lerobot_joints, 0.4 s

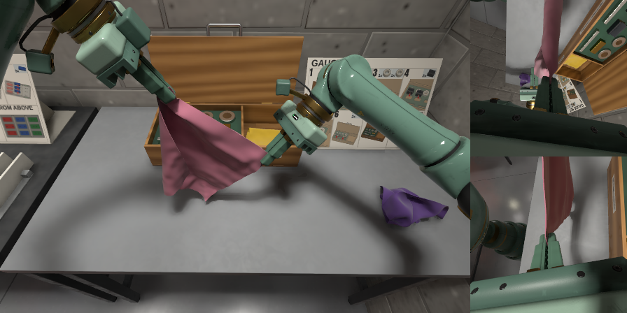R joints 61 33 -54 94 133 -104 -18, 437 -68 226, -27 62 -73, 95 28 -12, 2. L joints 75 34 -39 112 137 -130 -143, 440 112 390, 12 -47 -87, 98 17 5, 2. Torso joints 390. Base. Head 0 50. Camera 126 0 603, 64 0 -77, 0 -100 0
{"right_j1.pos": 60.6, "right_j2.pos": 32.7, "right_j3.pos": -53.6, "right_j4.pos": 94.4, "right_j5.pos": 132.7, "right_j6.pos": -104.2, "right_j7.pos": -17.9, "right_grip.pos": 2, "left_j1.pos": 74.7, "left_j2.pos": 33.7, "left_j3.pos": -38.9, "left_j4.pos": 111.6, "left_j5.pos": 137.2, "left_j6.pos": -130.0, "left_j7.pos": -143.5, "left_grip.pos": 2, "t1.pos": 390.0, "forward.pos": 0.0, "left.pos": 0.0, "turn_left.pos": 0.0, "pan.pos": -0.1, "tilt.pos": 50.0}

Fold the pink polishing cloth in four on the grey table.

{"right_j1.pos": 69.6, "right_j2.pos": 35.8, "right_j3.pos": -58.4, "right_j4.pos": 98.3, "right_j5.pos": 132.8, "right_j6.pos": -109.0, "right_j7.pos": -6.3, "right_grip.pos": 0, "left_j1.pos": 68.7, "left_j2.pos": 34.2, "left_j3.pos": -34.7, "left_j4.pos": 114.7, "left_j5.pos": 130.2, "left_j6.pos": -126.3, "left_j7.pos": -142.8, "left_grip.pos": 0, "t1.pos": 390.0, "forward.pos": 0.0, "left.pos": 0.0, "turn_left.pos": 0.0, "pan.pos": -0.1, "tilt.pos": 50.0}
